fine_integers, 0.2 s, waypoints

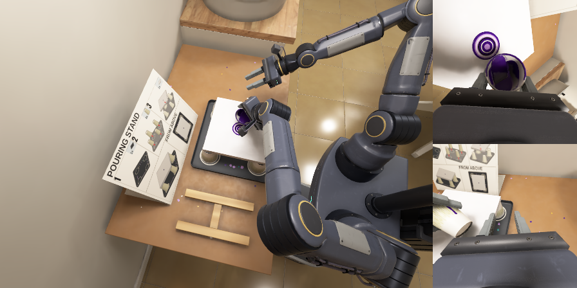R 554 -278 179, 74 35 -57, 42 -91 -1, 42. L 518 -140 164, 39 -42 -82, 76 -35 54, 62. Base. Camera 471 313 838, 14 -39 -91, -93 -37 2
55353,-27775,17912,-25592,-5595,-13268,4163,51774,-14030,16432,21813,13026,1707,6162,0,0,0

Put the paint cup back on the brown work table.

55350,-27792,17918,-25591,-5601,-13268,4163,51761,-14070,16444,22301,13064,2317,5818,14,-17,-1
